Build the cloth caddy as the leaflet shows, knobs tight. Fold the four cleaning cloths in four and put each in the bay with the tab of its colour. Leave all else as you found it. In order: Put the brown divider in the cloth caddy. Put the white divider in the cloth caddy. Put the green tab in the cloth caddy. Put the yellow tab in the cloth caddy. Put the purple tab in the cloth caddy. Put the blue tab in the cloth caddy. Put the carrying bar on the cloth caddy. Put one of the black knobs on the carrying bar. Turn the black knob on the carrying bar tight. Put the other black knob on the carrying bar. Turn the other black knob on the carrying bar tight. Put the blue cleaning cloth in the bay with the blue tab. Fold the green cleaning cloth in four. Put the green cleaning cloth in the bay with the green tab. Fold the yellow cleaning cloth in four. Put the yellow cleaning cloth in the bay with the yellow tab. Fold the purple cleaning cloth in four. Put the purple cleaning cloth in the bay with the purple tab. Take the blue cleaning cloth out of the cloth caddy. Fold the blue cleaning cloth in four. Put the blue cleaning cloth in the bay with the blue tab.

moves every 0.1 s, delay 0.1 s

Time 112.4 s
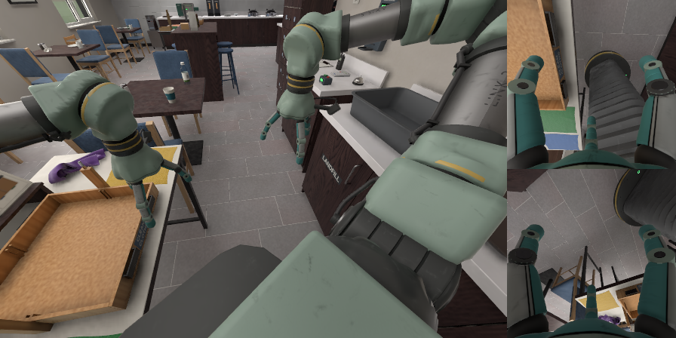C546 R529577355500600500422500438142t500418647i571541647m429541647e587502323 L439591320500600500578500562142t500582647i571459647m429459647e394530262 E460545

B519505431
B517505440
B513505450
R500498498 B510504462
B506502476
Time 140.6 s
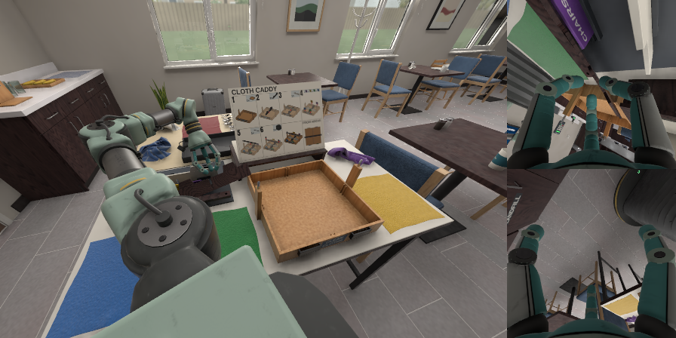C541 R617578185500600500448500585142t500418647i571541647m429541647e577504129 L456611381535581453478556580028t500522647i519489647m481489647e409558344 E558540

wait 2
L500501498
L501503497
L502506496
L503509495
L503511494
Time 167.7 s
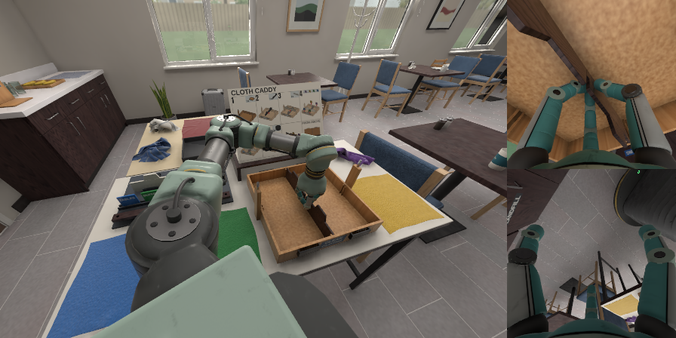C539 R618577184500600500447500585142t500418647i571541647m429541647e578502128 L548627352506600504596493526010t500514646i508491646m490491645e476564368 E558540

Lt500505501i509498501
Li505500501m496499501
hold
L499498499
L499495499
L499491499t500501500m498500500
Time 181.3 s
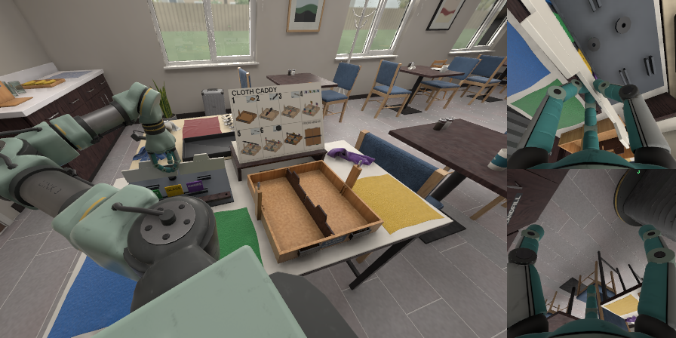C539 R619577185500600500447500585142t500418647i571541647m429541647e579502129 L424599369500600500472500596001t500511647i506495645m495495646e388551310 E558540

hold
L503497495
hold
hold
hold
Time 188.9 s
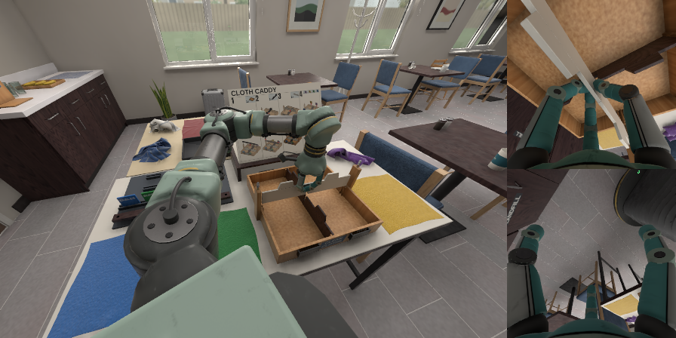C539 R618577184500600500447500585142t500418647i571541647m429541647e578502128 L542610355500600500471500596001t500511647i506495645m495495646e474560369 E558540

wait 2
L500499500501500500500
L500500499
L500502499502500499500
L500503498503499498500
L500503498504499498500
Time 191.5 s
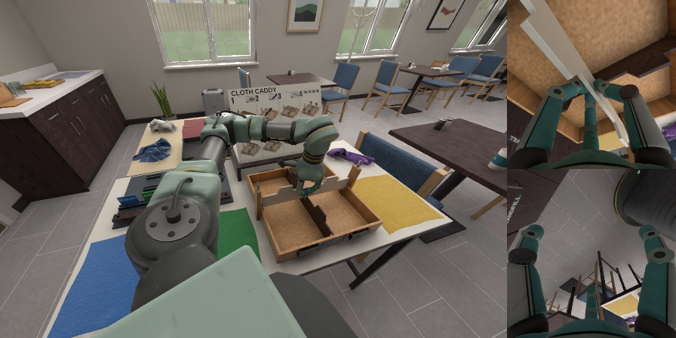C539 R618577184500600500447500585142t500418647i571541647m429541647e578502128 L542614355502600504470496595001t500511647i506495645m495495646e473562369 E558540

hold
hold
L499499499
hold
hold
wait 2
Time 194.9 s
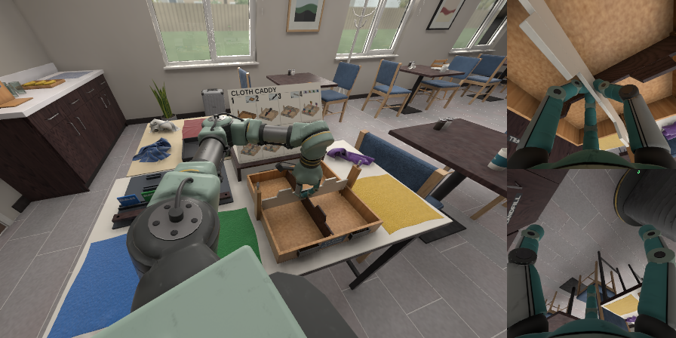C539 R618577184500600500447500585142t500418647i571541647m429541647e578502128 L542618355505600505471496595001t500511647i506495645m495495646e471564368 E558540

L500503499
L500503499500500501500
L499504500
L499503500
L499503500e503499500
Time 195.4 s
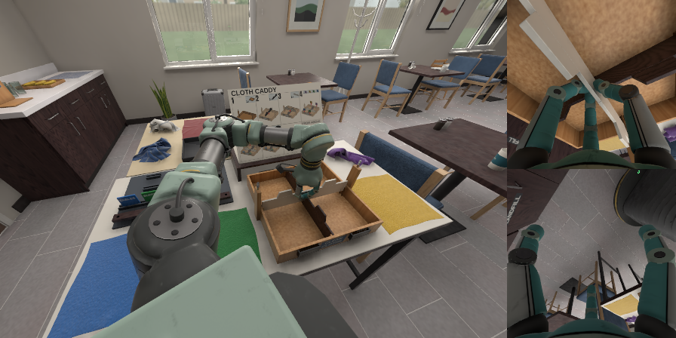C539 R618577184500600500447500585142t500418647i571541647m429541647e578502128 L542620355504600505471496595001t500511647i506495644m495495646e472565368 E558540

Le503499500
L500501499
L499500499
hold
hold
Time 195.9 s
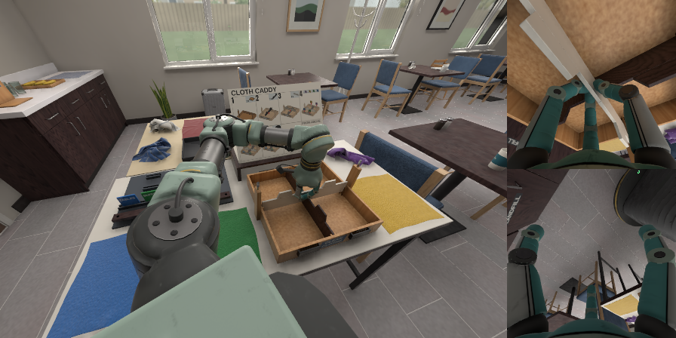C539 R618577184500600500447500585142t500418647i571541647m429541647e578502128 L543620355504600505470496595001t500511647i506495645m495495646e472564368 E558540

hold
hold
Lt500485492i486510490m516511488
L499497499t500495498i495503497m506504497
L498495499t500501500i501500500m499500500
L498494499
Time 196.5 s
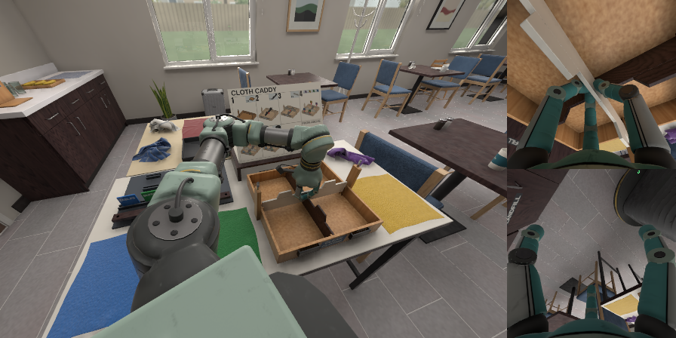C539 R618577184500600500447500585142t500418647i571541647m429541647e578502128 L542620355504600505471496595003t500512647i507494645m495494646e472564368 E558540

L498493499t500501499i501499499m499499499
L498491499t500499499i499500499m501501499
L498487500t500504499i504498500m496498500
L499483500i505498501m494497500
L499479500t500509500i510495501m488495500
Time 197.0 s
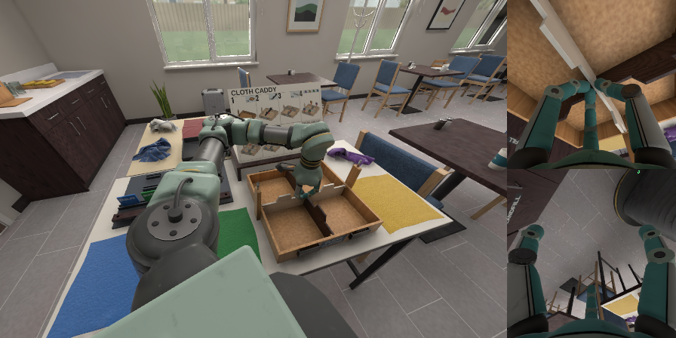C539 R618577184500600500447500585142t500418647i571541647m429541647e578502128 L542618355504600505471496596007t500514647i509493645m493493646e471563369 E558540

L499477499i509496501
L499481499m492497501
Li503499501m496499501
Li502500501
hold
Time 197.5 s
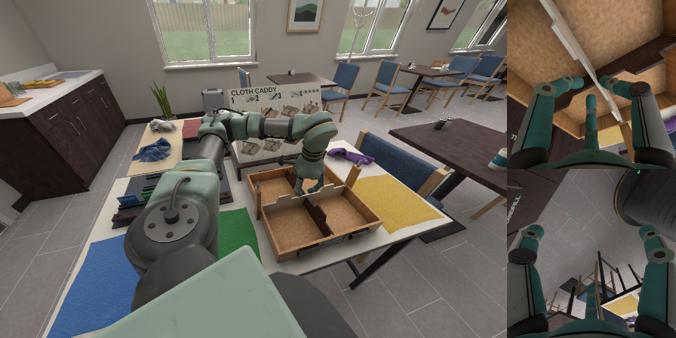C539 R618577184500600500447500585142t500418647i571541647m429541647e578502128 L542611355504600505471496595029t500523647i519488646m481489647e472560369 E558540

hold
L496494505499500500500
L491488512498500501500t500499500i499501500m501501500
L484481520497500502500i499500500m501500500
L477477524496501503500
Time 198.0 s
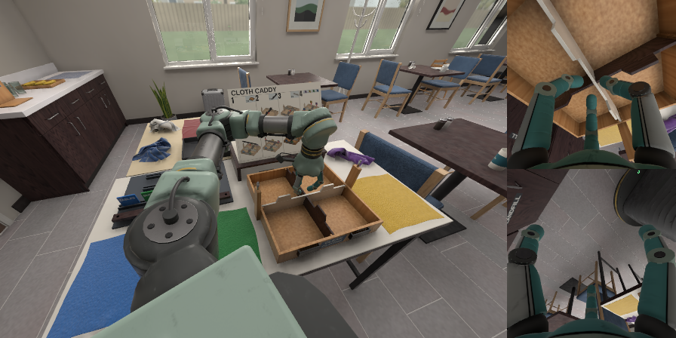C539 R618577184500600500447500585142t500418647i571541647m429541647e578502128 L540608357503600504471497596028t500522646i520489647m481489647e470558369 E558540

L467477526496501503500
L457479524
L447483521498500502500
L440486517
L436489514
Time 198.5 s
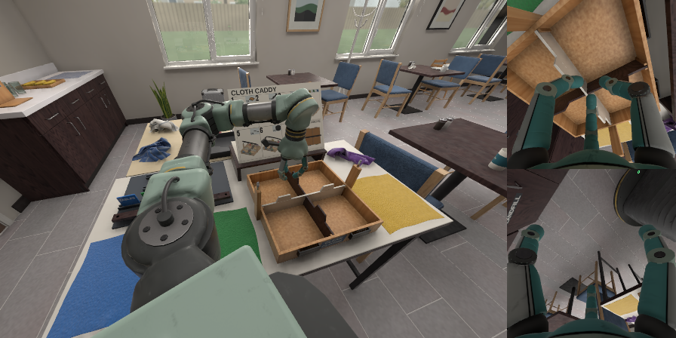C539 R618577184500600500447500585142t500418647i571541647m429541647e578502128 L525601366500600500471500596028t500522646i519489647m481489647e455554367 E558540

L435491512
L434492509
L434494506
L433495501500500501500
L433497497500500502500
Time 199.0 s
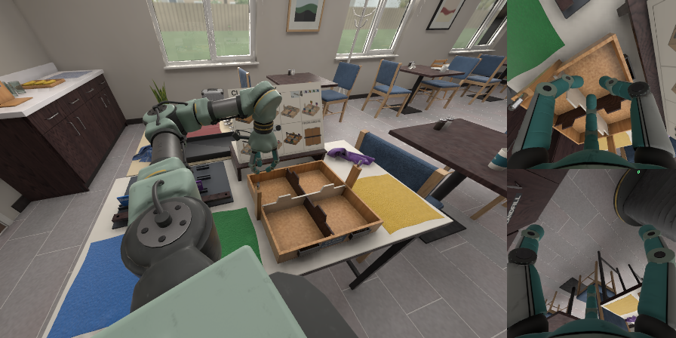C541 R621572183500600500447500584142t500418647i571541647m429541647e581498127 L502594368500600500471500596028t500522646i519489647m481489647e434549357 E558540

L433498493499500503500
L433498491499500503500e450503467
L433498490499500503500e451504463
L434499489499500503500
L434499489499500503500
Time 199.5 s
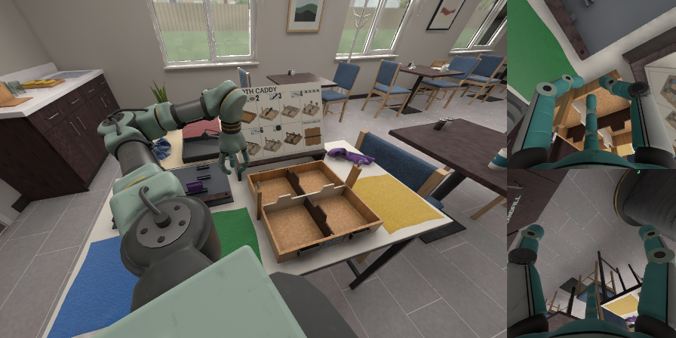C539 R618577184500600500447500585142t500418647i571541647m429541647e579502128 L475598368497600499471500596028t500522646i519489647m481489647e412555346 E558540

L433499489499500503500
L433500490499500503500
L433501490499500503500e462493450
L434502490499500504500e465494450
L434504490499500504500
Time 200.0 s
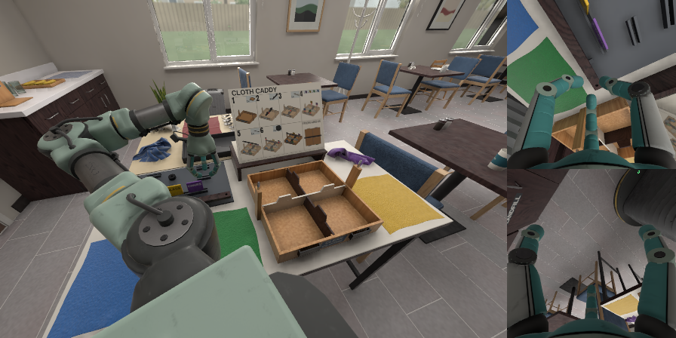C539 R618577184500600500447500585142t500418647i571541647m429541647e579502129 L451599364493600498471500596028t500522646i519489647m481489647e397553327 E558540

L434505490499500504500
L433506490499500504500
L433506490499500504500e480490453
L433506489499500504500e482491453
L434505490499500504500e486492458
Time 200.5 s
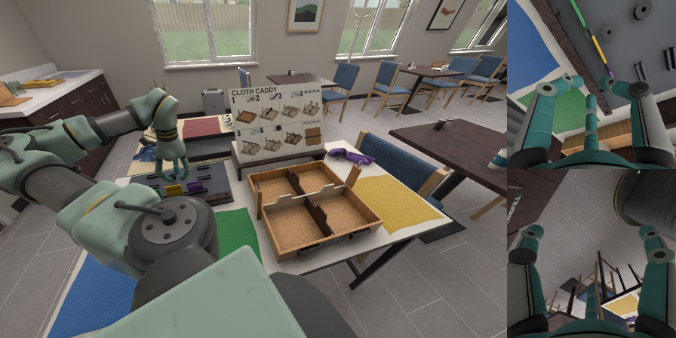C539 R619577185500600500447500585142t500418647i571541647m429541647e579502129 L428601361489599496471500596028t500522646i519489647m481489647e389550313 E558540

L434505490499500504500e488493460
L433506490499500504500
L433506490499500504500
L434507490499500504500
L437509490500500504500
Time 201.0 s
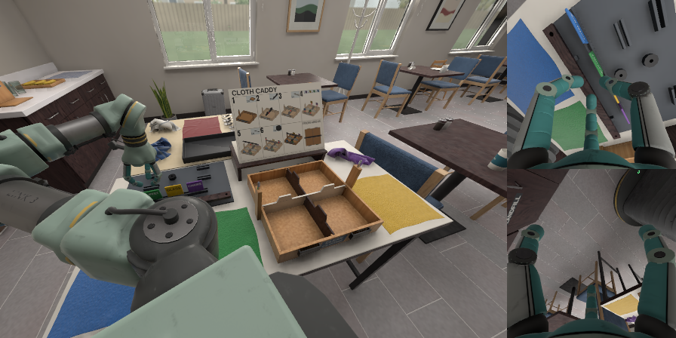C539 R619577185500600500447500585142t500418647i571541647m429541647e579502129 L403604358484599495471501596028t500522646i519489647m481489647e385547298 E558540

L445513491500500504500e496502478
L455517493500500503500e497509486
L468521495
L480522496
L489517497
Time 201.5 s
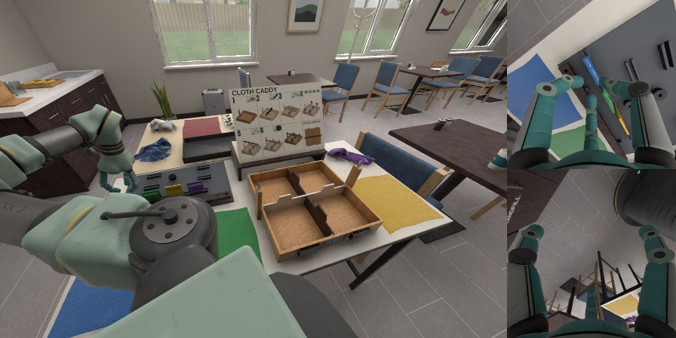C539 R619577185500600500447500585142t500418647i571541647m429541647e579502129 L384611355481598494471500596028t500522646i519489647m481489647e383549290 E558540

hold
hold
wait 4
L501499500
hold
hold
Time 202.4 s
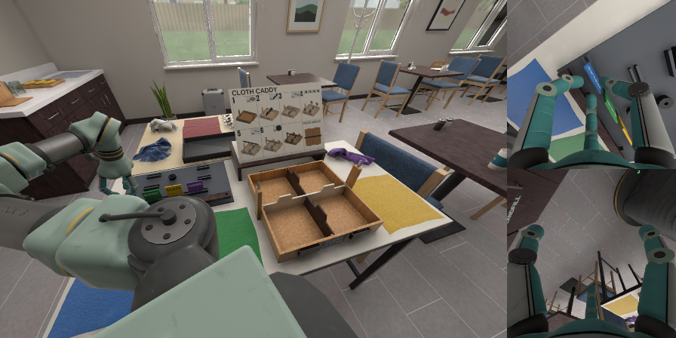C539 R619577185500600500447500585142t500418647i571541647m429541647e579502129 L383613355480598494471500596028t500522646i519489647m481489647e383551289 E558540

hold
L500499499
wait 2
L499501499
L499503499
L499507499
L498510499t500499500i499501500m501501500
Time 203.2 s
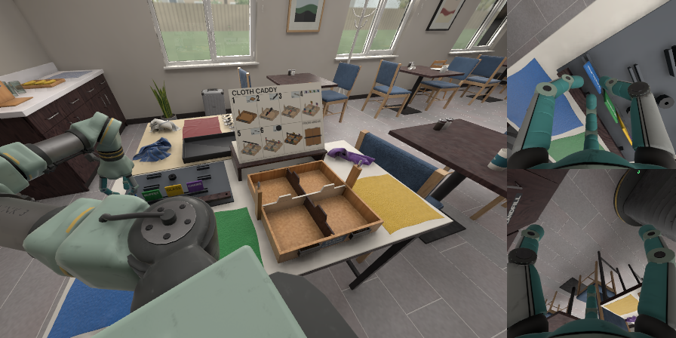C539 R619577185500600500447500585142t500418647i571541647m429541647e579502129 L383614355480598494471500596028t500522646i519489647m481489647e383551289 E558540

L498514499m500501500
L497516498
L497517498
L497516498
L498512499
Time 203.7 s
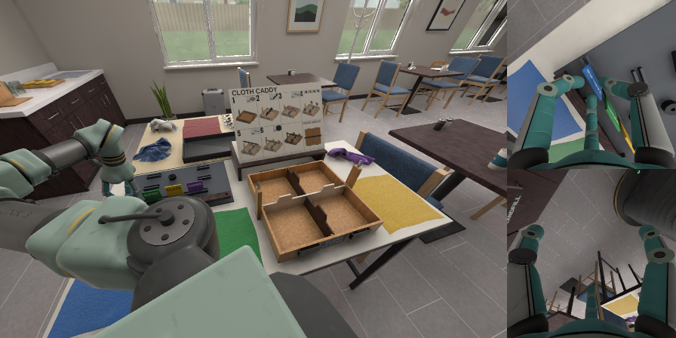C539 R619577185500600500447500585142t500418647i571541647m429541647e579502129 L382620354480598494471500596026t500521646i518489647m481490647e383555289 E558540

L498509499
hold
hold
hold
hold
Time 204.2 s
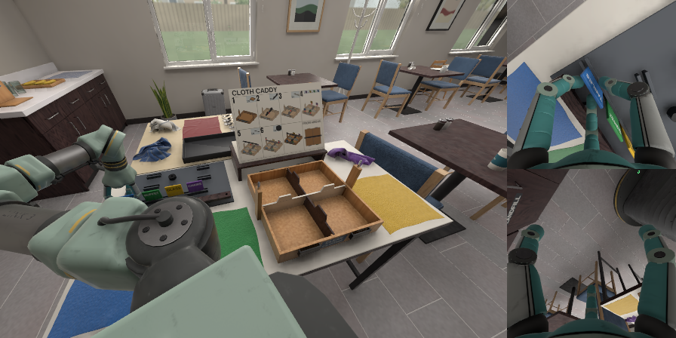C539 R619577185500600500447500585142t500418647i571541647m429541647e579502129 L382623354480598494471500596026t500521646i518489647m481490647e383556289 E558540

Lt500496500i496502500m504502500
Lt500495500
Lt500495500i495503500m505502500
Lt500495500i495503500m505502500
L500499499t500495500i495503500m505503500
Lt500495500i495503500m505503500
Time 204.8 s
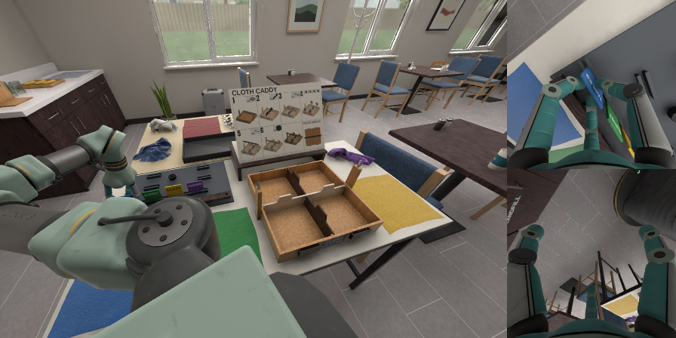C539 R619577185500600500447500585142t500418647i571541647m429541647e579502129 L382623354480598494471500596013t500514646i513493647m487492647e383556289 E558540

Lt500495500i495503500m505503500
Lt500501500i499501500m505503500
Lm506504499
Lt500497498i497502498m503502498
Lt500490496i490506494m508506494
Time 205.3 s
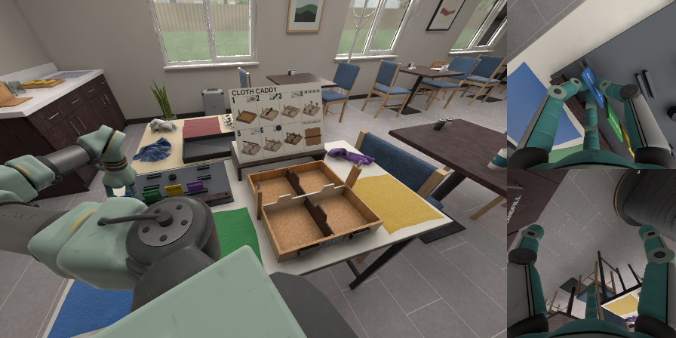C539 R619577185500600500447500585142t500418647i571541647m429541647e579502129 L382623354480598494471500596007t500514647i510494647m493495648e383556289 E558540

Lt500485493i483510490m514509489
Lt500483491i481512487m518512486
Li483511488
hold
Lm517511488
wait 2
L500497499
L500495499e500501499
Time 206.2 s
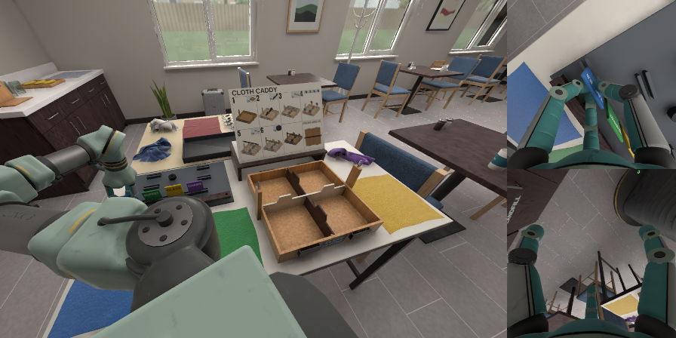C539 R619577185500600500447500585142t500418647i571541647m429541647e579502129 L382623354480598494471500596001t500511646i506495646m494495646e383556289 E558540

L500491500
L500488500
L501483500
L502479499
L504473499
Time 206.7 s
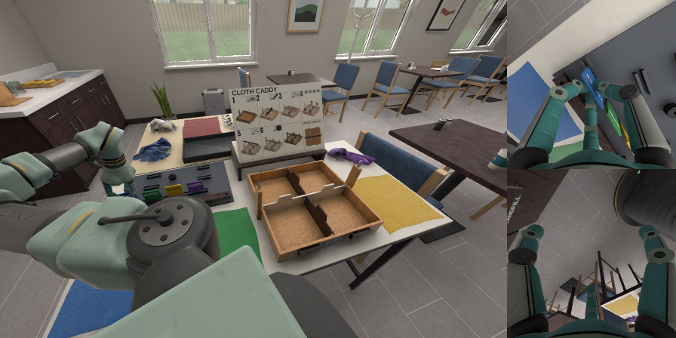C539 R619577185500600500447500585142t500418647i571541647m429541647e579502129 L382619354480598494471500596001t500511646i506495646m494495646e383555289 E558540

L505468499
L507465500
L509464500t499484491i485512489m516512488e502479502
L515468501
L524473501
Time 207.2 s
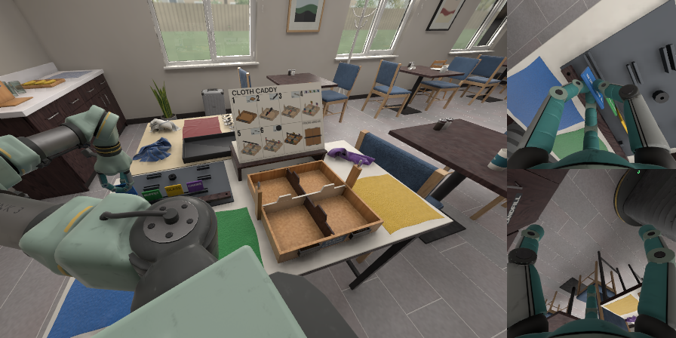C539 R619577185500600500447500585142t500418647i571541647m429541647e579502129 L385607354480598494471500596001t500511646i506495646m494495646e383546289 E558540

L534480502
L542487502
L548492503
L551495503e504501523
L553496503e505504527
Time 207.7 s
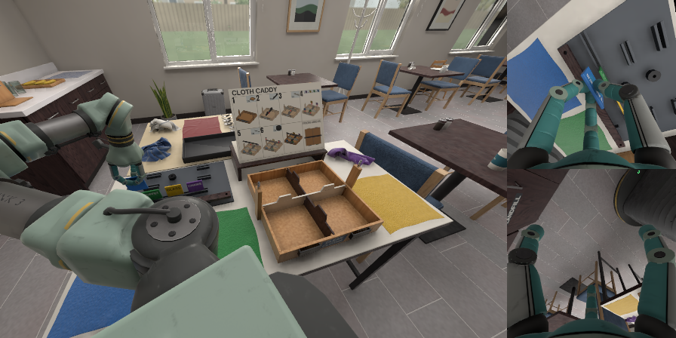C539 R619577185500600500447500585142t500418647i571541647m429541647e579502129 L400601355480598494471500596001t500511646i506495646m494495646e385543294 E558540

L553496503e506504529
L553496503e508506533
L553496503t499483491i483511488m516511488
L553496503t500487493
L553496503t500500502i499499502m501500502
